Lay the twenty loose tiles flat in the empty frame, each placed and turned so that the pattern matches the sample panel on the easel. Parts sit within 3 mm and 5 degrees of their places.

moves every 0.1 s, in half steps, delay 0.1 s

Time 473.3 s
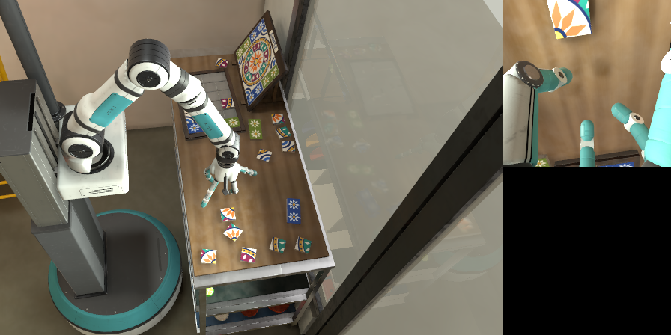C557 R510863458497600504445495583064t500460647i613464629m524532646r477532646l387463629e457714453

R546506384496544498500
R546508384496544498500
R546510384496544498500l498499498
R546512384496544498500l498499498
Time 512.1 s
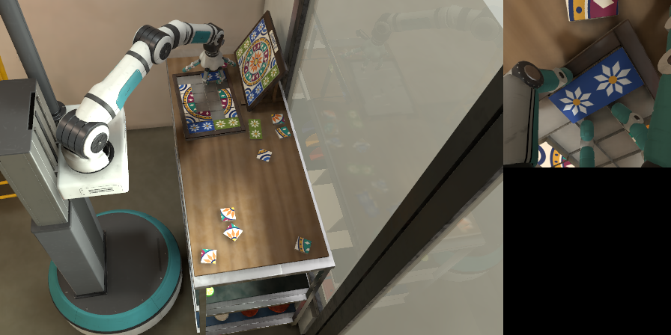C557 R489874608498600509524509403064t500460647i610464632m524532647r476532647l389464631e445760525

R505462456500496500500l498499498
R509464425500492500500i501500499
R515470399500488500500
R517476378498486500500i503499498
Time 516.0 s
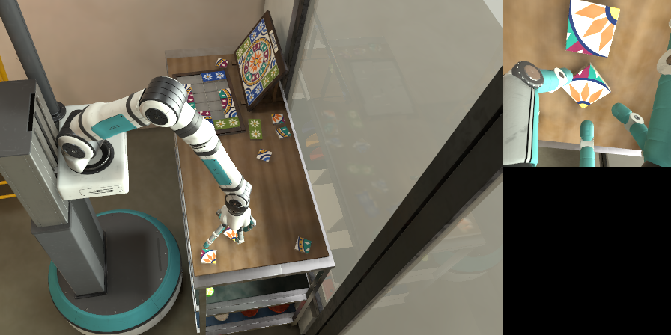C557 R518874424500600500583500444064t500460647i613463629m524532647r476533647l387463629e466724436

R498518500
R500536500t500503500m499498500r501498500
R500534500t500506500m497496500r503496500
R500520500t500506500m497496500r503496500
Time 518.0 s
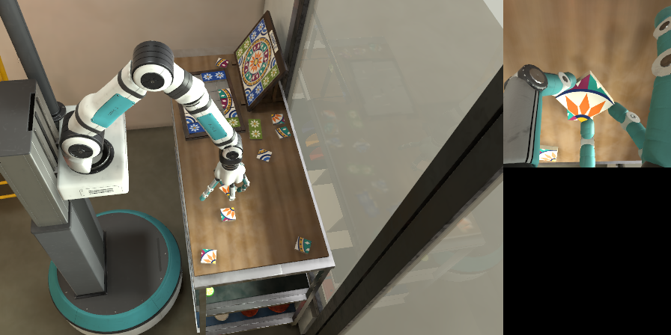C557 R511864468503600497570496429054t500466647i600467639m521528647r479529646l399467639e457715461

R478490636500518500500
R478492636500518498500l500500499
R478496636500518498500l500500499
R478498636500518498500l501500500
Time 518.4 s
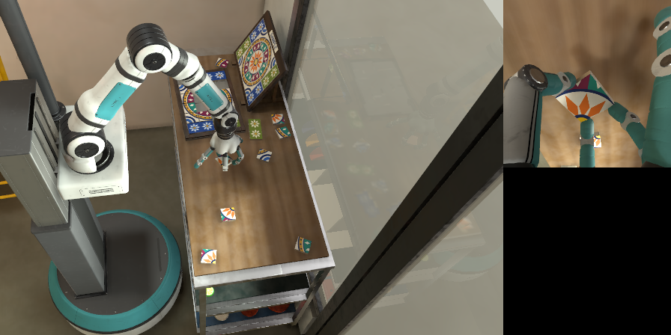C557 R507863497503600495560494420054t500466647i600467639m521528647r479529646l398467637e453715476

R478500634500518498500l503501502
R476500634500520500500
R476502634500518500500
R478504634500518498500
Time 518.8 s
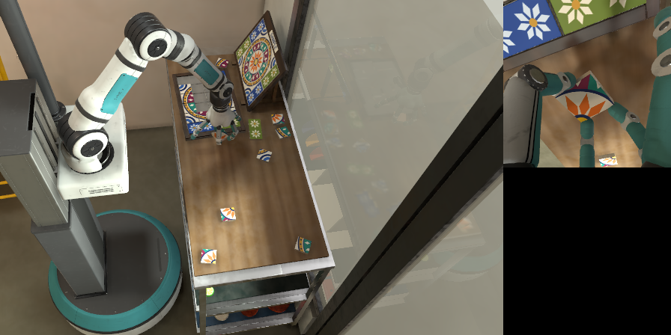C557 R501863526503600493548493413054t500466647i600467639m521528647r479529646l400467639e450720491

R478508634500518498500
R478510634500518500500
R478510634500518500500
R478514632500518498500
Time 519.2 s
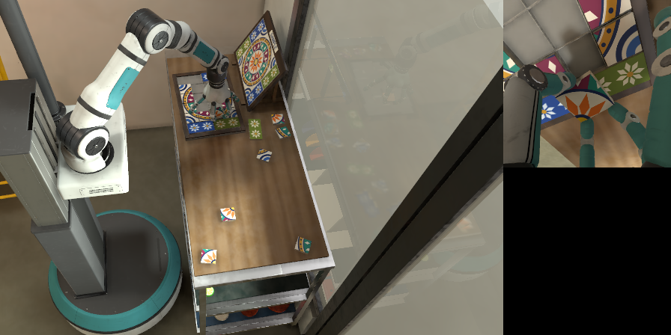C557 R497866556503600491536491407054t500466647i600467639m521528647r479529646l400467639e448731506

R479518626500518498500
R482522608500514498500
R486524583500510500500
R490520551502506500500
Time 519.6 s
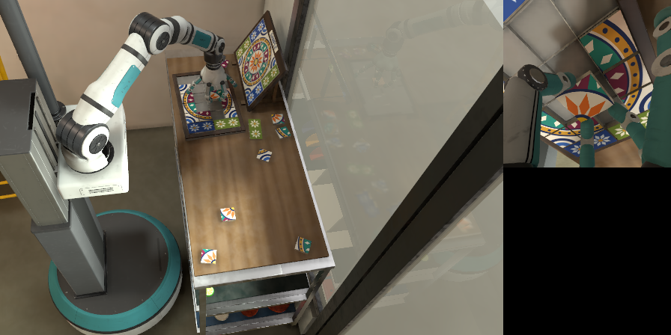C557 R493870577503599490526489404054t500466647i600467639m521528647r479529646l400467639e446742516

R494514523502504500500
R498504506
hold
hold
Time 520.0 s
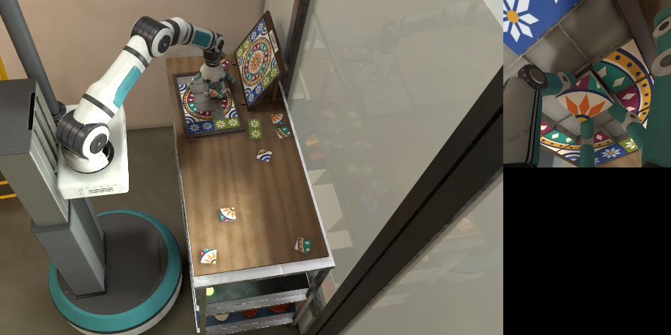C557 R492873583502599490524490403054t500466647i600467639m521528647r479529646l400467639e446749520

hold
R498498498
hold
R498498496
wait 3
R498504498
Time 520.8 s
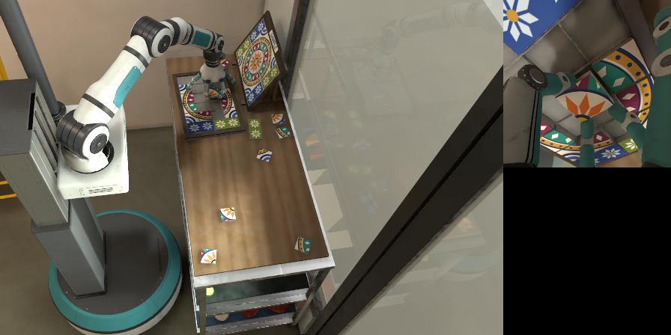C557 R492873582502599490524490403054t500466647i600467639m521528647r479529646l400467639e446749520

R500512498t500503499m499497499r501497499
R500516498t500501500m500499500r500499500
R498510498t500499500m500501500r500501500
R498504498m501501500r499501500
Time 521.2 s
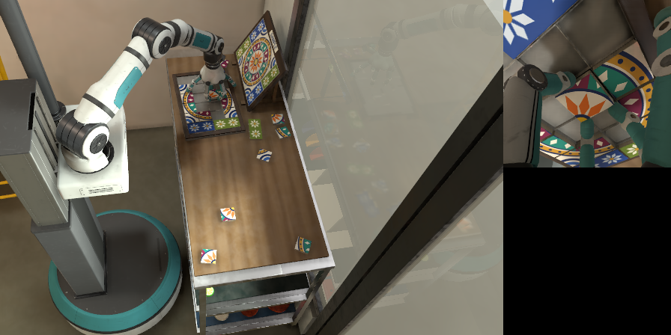C557 R492876582502599490524490403055t500465647i600467639m521529647r479529647l400467639e447750521

Rt500499500m501501500r499501500
Rm501501500r499501500
Rt500497500m502502500r498503500
Rt500496500m502503500
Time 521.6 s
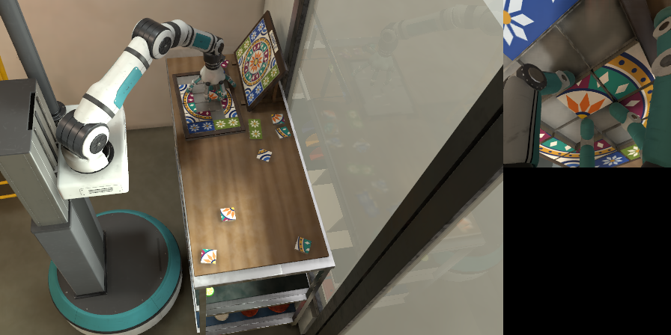C557 R492876583502599490524490403059t500463647i600467639m522530647r478531647l400467639e447751521

Rr499501500
Rm502502500
hold
hold
R498484498m502501500
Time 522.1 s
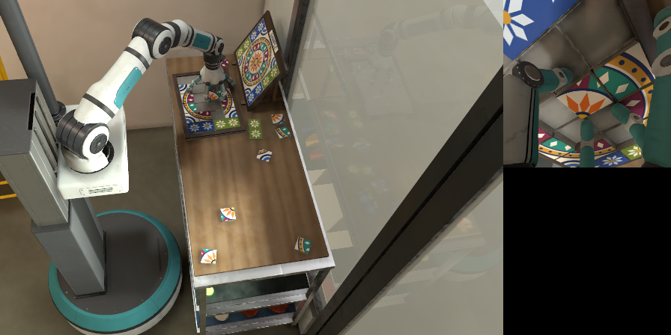C557 R492876583502599490524490403064t500460647i600467639m523532647r477532647l400467639e447751521

R500472494
R507464481502504500500i504499497m500501500l496499497
R513464461502510500500i508497494m499500500l492497494
R525466432502516500500i510497492l490497493
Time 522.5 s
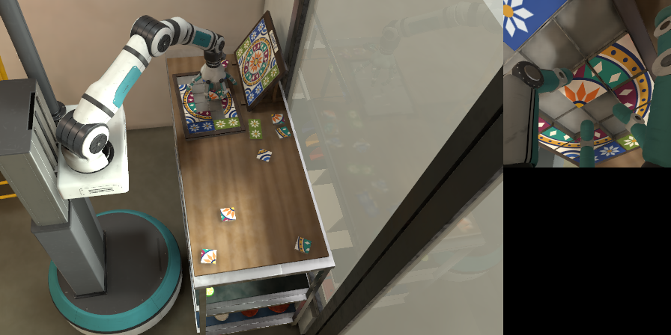C557 R494870579502600491521491403065t500460647i603466637m524533647r477532647l397466637e447745517

R535470407502522500500i508497493l492498494
R545478396504524500500i506498495m500499500l495499496
R549484396504524502500l498499498
R553490400502522502500l497499497
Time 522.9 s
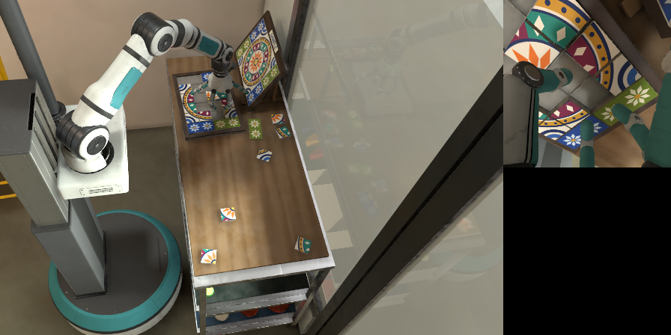C557 R503866559500600494504494400064t500460647i612463629m524533647r477532647l390464632e452735506

R557492404502522500500
R567496403504522500500
R581498400504522500500l497499497
R587504399502520500500
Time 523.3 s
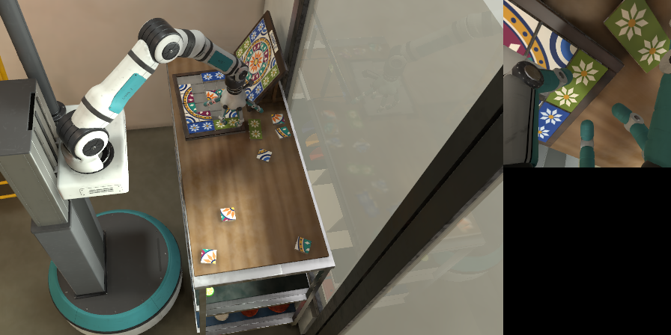C557 R518865538499600496488496401064t500460647i613463629m524532647r477532647l389464631e459732495

R589508403502520498500
R589512405504518498500
R587518407504516498500
R574524420502514498500
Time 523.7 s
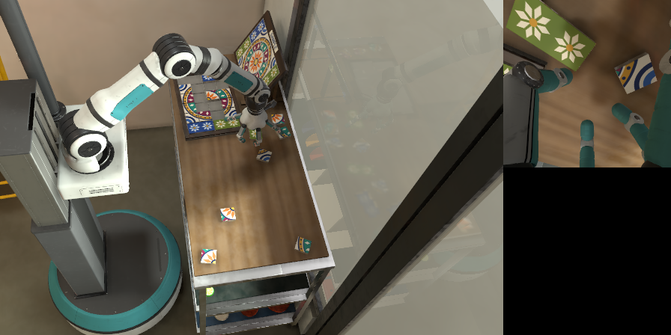C557 R538868518499600499474499403064t500460647i613463629m524532647r477532647l388464630e470737485

R556526438502512498500
R533522461502508498500
R517516481
R505508492
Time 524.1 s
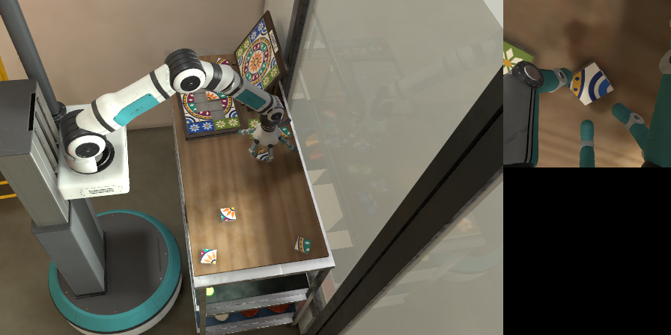C557 R546873509500600500468500405064t500460647i613463629m524532647r477532647l388464630e475743481

hold
hold
hold
R500516500500502500500
R500532500t500503500m499499500r501498500l499500499
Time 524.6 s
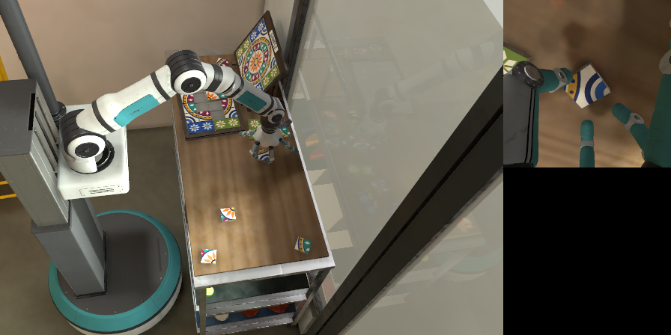C557 R547874509500600500469500405064t500460647i613463629m524532647r477532647l388464630e475743481

R498532498t500506500m497496500r503496500
R498520498t500506500r503496500
R498508498m497496500r503496500
Rt500503498m499499499r501499499
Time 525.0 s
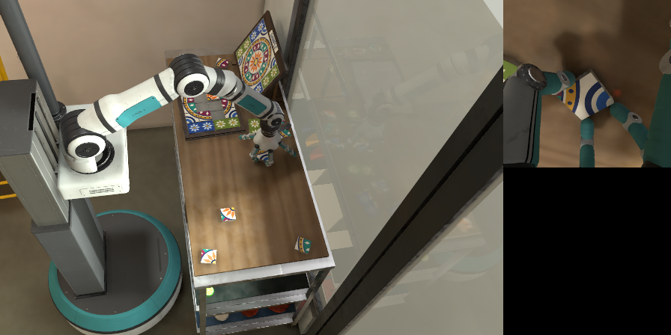C557 R547880509500600500468500405056t500465647i613463629m521529647r479529647l389464631e477748482

Rt500504498i496501503m499498499r501498499l501500501
Ri494502505l503501502
R500496498t500505499i494502505m498497499r502496499l504501503
R500478498i494502505
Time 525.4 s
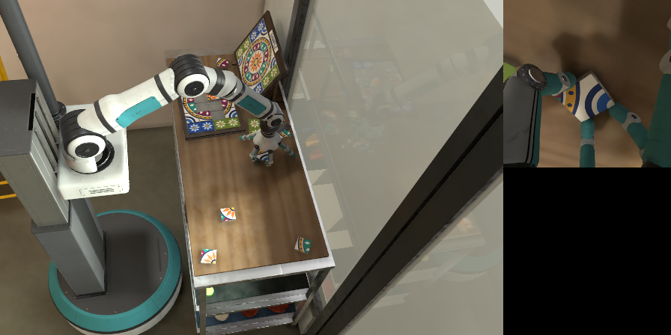C557 R547880509500600500468500405055t500466646i608465633m521529646r480529646l392465633e477748482

R496460500i494502504l506502504
R487448509500490500500i494502504l506502505
R473448520498478500500
R457454537498462500500i498501502r501496499l504501503
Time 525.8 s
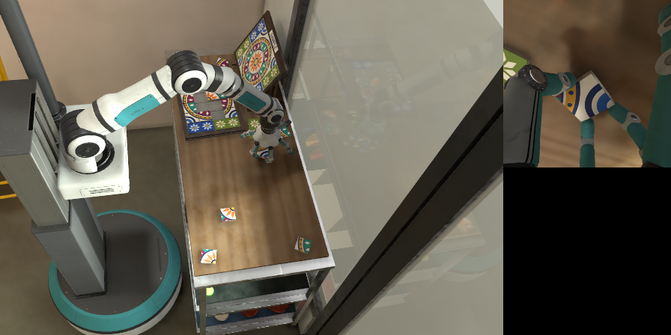C557 R546874510500600500470500405054t500466647i602467638m521529646r480529646l397467637e475743481

R440462553498448500500l501500501
R429472565498438500500
R425478574496432500500
R423482578496430500500m499496499l497499497
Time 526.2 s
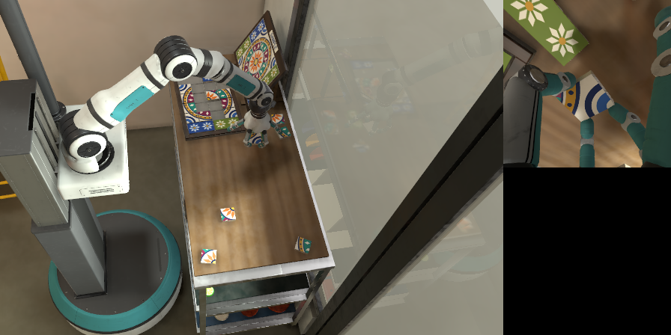C557 R532865523501600498512498401054t500466647i600467639m521529646r479529646l398467639e465733488

R426482580498432500500
R435484577498440500500
R445488574498446500500l502501501
R450492584498442500500l504502503
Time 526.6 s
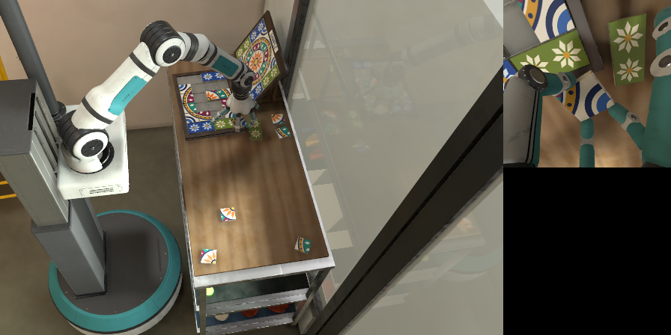C557 R518862540503600496556495418054t500466647i600467639m521529646r479528646l396466636e457730497

R453496596498438498500
R462504605500436498500
R470512608500434498500
R476514610500434496500
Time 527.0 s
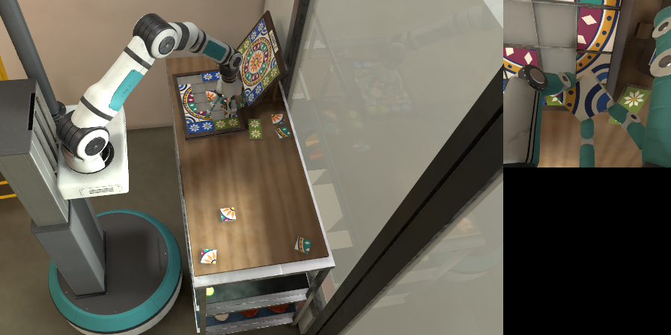C557 R509862558505600496584493447054t500466647i600468639m521529646r479528646l400468639e452733504

R480514610500436496500
R482516608500438496500
R484520605502440496500
R484524589502448498500
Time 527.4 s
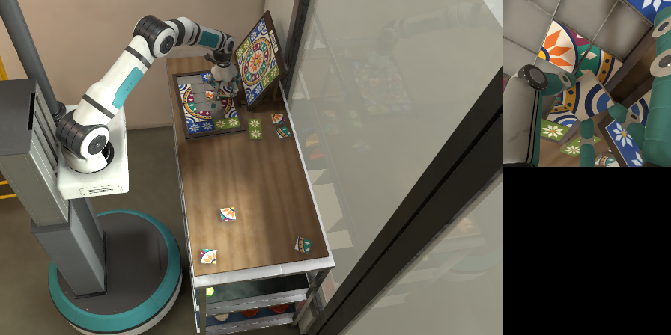C557 R505867585510600499600490497054t500466647i600468639m521529646r479528646l400468639e449749518

R489524569502458498500
R493518543502474498500
R495512518502488500500
R496506504502496500500
